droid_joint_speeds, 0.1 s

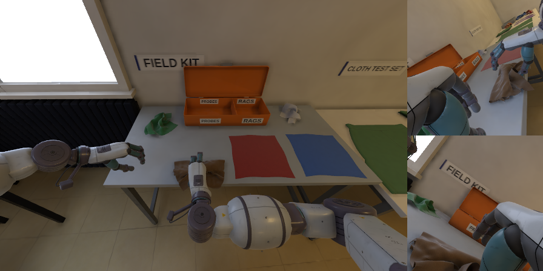R joints 61 32 -90 128 -40 -94 86, 552 31 871, 66 0 -75, 75 1 66, 76, tips 21 10 153, 30 106 155, 5 106 155. L joints 110 86 -113 122 124 -18 -56, 548 288 924, 19 -29 -94, -53 77 -34, 30, tips 22 -33 153, 30 -84 154, 6 -84 155. Torso joints 481. Base. Head 0 45. Camera 197 0 1446, 71 0 -71, 0 -100 0

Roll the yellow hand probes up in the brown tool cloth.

[-0.08, 0.00, -0.14, 0.00, -0.43, -0.05, 0.04, 0.30, 0.000, 0.000, 0.000, -0.001, 0.015, 0.000, 0.000, 0.000, 0.000, 0.00, 0.00, 0.00, 0.00, 0.02, 0.00, -0.02, 0.75, 0.000, 0.000, 0.000, 0.000, 0.000, 0.000, 0.000, 0.000, 0.000, 0.000, 0.000, 0.000, 0.00, 0.00, 0.00]
